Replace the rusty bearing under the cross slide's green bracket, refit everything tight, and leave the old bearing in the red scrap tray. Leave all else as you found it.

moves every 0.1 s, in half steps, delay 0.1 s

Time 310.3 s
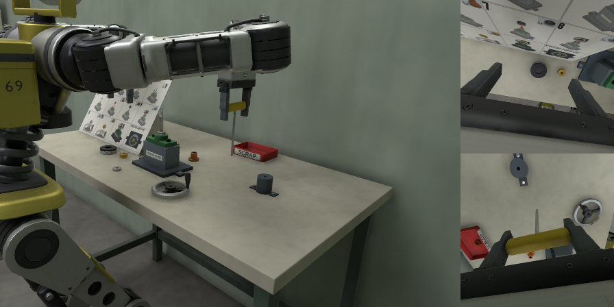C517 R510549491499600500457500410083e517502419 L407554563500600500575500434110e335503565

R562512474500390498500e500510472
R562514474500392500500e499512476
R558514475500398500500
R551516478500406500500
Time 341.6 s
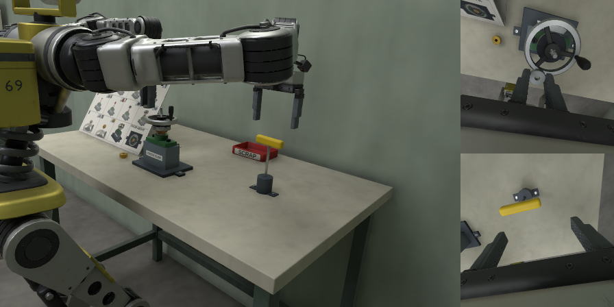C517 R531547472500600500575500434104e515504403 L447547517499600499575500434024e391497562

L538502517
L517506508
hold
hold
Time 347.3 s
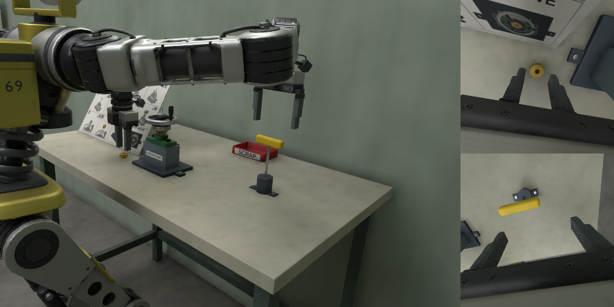C517 R531547472500600500575500433104e515504403 L417592536499600501575501434038e356521570

L500534500
L500520500
hold
hold
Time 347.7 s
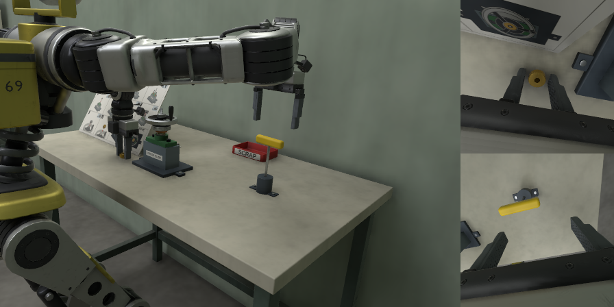C517 R531547472500600500575500433104e515504403 L417597536500600500575500433038e356523570

L500500500
L500500500500500500462
hold
L500500500
hold
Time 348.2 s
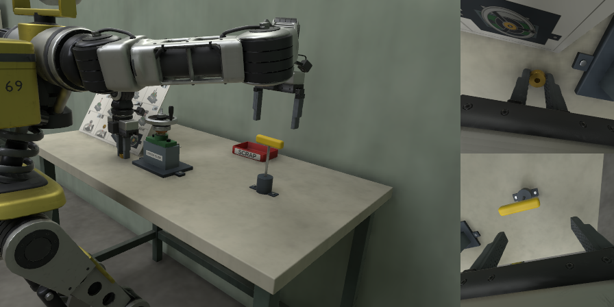C517 R531547472500600500575500433104e515504403 L417597536500600500575500433025e356523570

L500496500
L500482500500496500500
L500464500500490500500
L504436499500474500500
L508414497500456500500
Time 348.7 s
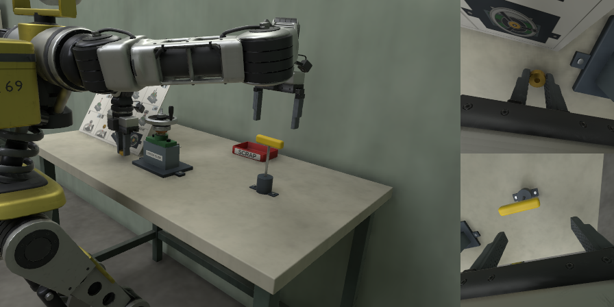C517 R531547472500600500575500433104e515504403 L417591536500600500579500438025e356520570

L515404492500448500500e514454504
L522406489500446502500
L533410482500446502500
L543414479500446500500
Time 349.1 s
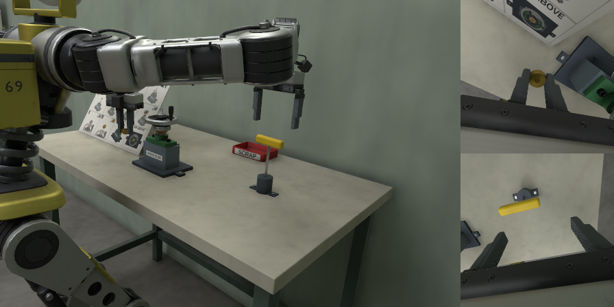C517 R531547472500600500575500433104e515504403 L421570534499600500596501473025e361511570

L552420474500446500500
L560428469500446500500
L569440465500448500500
L576452461500448500500e582456474
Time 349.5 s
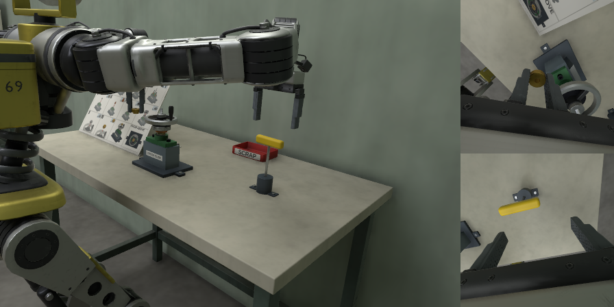C517 R531547472500600500575500433104e515504403 L433553528499600500599501514025e377502568

L576466461500450498500
L571478463500454498500
L552494472498466498500
L532504484498480500500
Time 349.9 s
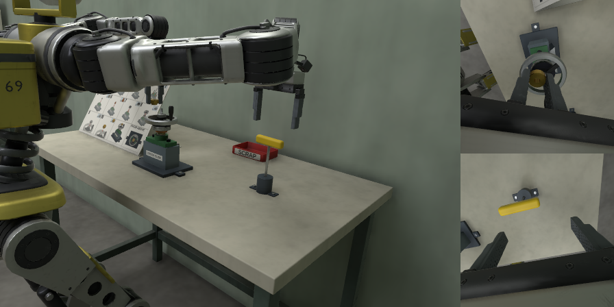C517 R531547472500600500575500433104e515504403 L449547520499600500588501547025e392496561

L513506496500490500500
hold
L500500500
hold
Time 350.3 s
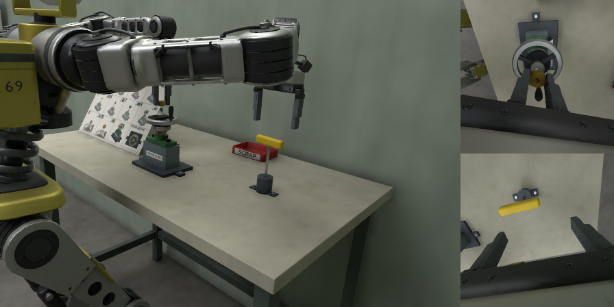C517 R531547472500600500575500434104e515504403 L452548519499600500585501553025e394496561

L500502500
L500510500
L500518500
L500522500
L500522500
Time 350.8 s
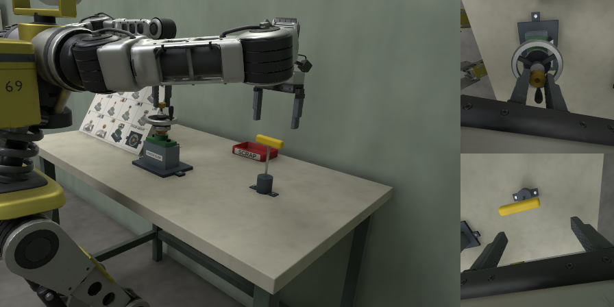C517 R531547472500600500575500433104e515504403 L452550519499600500585501553025e394498561

L500514500500500498500
hold
hold
L500502500500546500500
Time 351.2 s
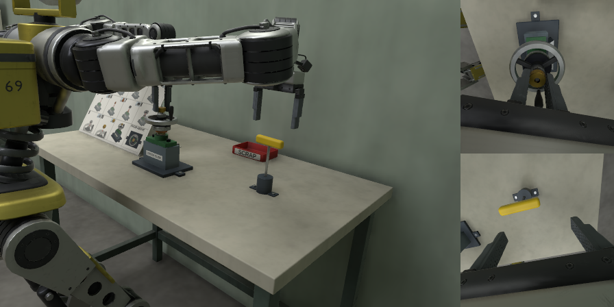C517 R531546472500600500575500433104e515504403 L452552519500600500585500553025e394499561

L502502500500590500500
L502502500500606500500
L502502500500608500500e502508500
L502502500500610500500
